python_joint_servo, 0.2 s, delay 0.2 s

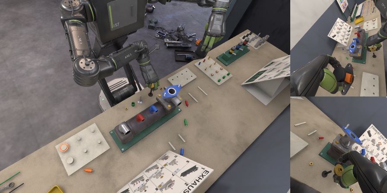R joints 83 20 -104 123 40 -91 108, 393 -13 108, 0 -1 -100, 100 0 0, 25, tips 14 27 124, 24 66 125, 7 68 125, -10 42 56, -22 42 51. L joints 78 59 -49 109 91 -84 4, 462 226 333, 0 0 -100, -71 70 0, 45, tips 16 -15 124, 23 -75 125, 6 -75 125, -10 -43 56, -22 -42 51. Torso joints 443. Base. Camera 769 -378 821, -40 35 -85, 58 81 6
right.servo_j([1.452, 0.353, -1.819, 2.151, 0.693, -1.592, 1.883])
right.gripper.move(0.025)
right.move_thumb(0.014, 0.027, 0.124)
right.move_index(0.024, 0.066, 0.125)
right.move_middle(0.007, 0.068, 0.125)
right.move_ring(-0.010, 0.042, 0.056)
right.move_little(-0.022, 0.042, 0.051)
left.servo_j([1.365, 1.030, -0.858, 1.905, 1.594, -1.469, 0.065])
left.gripper.move(0.045)
left.move_thumb(0.016, -0.015, 0.124)
left.move_index(0.023, -0.075, 0.125)
left.move_middle(0.006, -0.075, 0.125)
left.move_ring(-0.010, -0.043, 0.056)
left.move_little(-0.022, -0.042, 0.051)
torso.move(0.443)
base.move(0.000, 0.000, 0.000)

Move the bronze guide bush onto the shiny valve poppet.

right.servo_j([1.502, 0.503, -1.854, 2.254, 0.676, -1.575, 1.836])
right.gripper.move(0.010)
right.move_thumb(0.015, 0.033, 0.123)
right.move_index(0.023, 0.065, 0.125)
right.move_middle(0.006, 0.064, 0.124)
left.servo_j([1.374, 1.026, -0.856, 1.901, 1.598, -1.477, 0.067])
left.gripper.move(0.030)
left.move_thumb(0.017, -0.042, 0.118)
left.move_index(0.023, -0.062, 0.122)
left.move_middle(0.006, -0.062, 0.121)
left.move_little(-0.021, -0.042, 0.051)
torso.move(0.441)
